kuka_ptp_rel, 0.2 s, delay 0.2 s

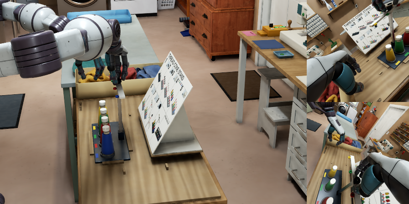R joints 138 41 -107 111 99 -45 7, 677 -1 293, 1 -1 -100, 47 88 0, 33, tips 21 31 153, 33 85 154, 9 85 155. L joints 118 85 -97 134 61 -57 46, 571 329 186, 1 -1 -100, -98 21 -1, 36, tips 22 -30 154, 34 -86 155, 9 -86 155. Torso joints 442. Base. Camera 563 -1747 971, 13 90 -41, 99 -15 -2

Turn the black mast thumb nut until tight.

R: PTP_REL {A1 -4.09, A2 -2.38, A3 4.43, A4 -5.92, A5 9.24, A6 -8.97, A7 -21.39}
R: GRIP(26.1)
R: SET_thumb({thumb_x 0.9, thumb_y 4.9, thumb_z 0.0})
R: SET_index({index_x 0.0, index_y -4.0, index_z 0.0})
R: SET_middle({middle_x 0.0, middle_y -4.9, middle_z 0.0})
L: PTP_REL {A1 -0.13, A2 -0.12, A3 -0.10, A4 -0.14, A5 -0.09, A6 0.09, A7 0.03}
L: GRIP(36.3)
